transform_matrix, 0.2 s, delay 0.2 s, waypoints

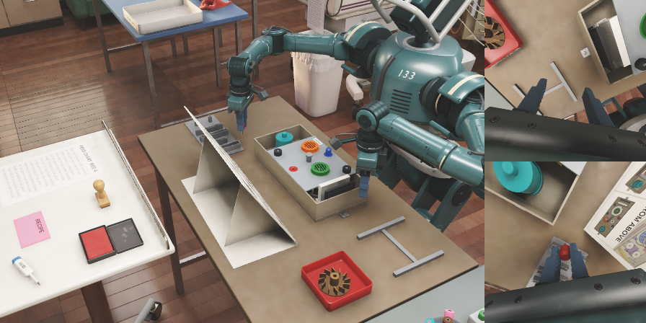R 477 -265 127, 0 -1 -100, 72 69 0, 17. L 344 206 162, -1 0 -100, -67 -74 1, 60. Base. Camera 1047 1027 1008, -32 -74 -59, -90 43 -4
right matrix: -0.691 0.722 0.004 0.477 0.722 0.691 -0.007 -0.265 -0.008 -0.003 -1.000 0.127; gripper: 0.017
left matrix: 0.743 -0.669 -0.007 0.344 -0.669 -0.743 -0.001 0.206 -0.005 0.005 -1.000 0.162; gripper: 0.060
base: 0.000 0.000 0.000

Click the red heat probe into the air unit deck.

right matrix: -0.686 0.728 -0.001 0.447 0.728 0.686 -0.004 -0.156 -0.002 -0.003 -1.000 0.138; gripper: 0.000
left matrix: 0.738 -0.675 -0.005 0.343 -0.675 -0.738 0.002 0.205 -0.005 0.002 -1.000 0.162
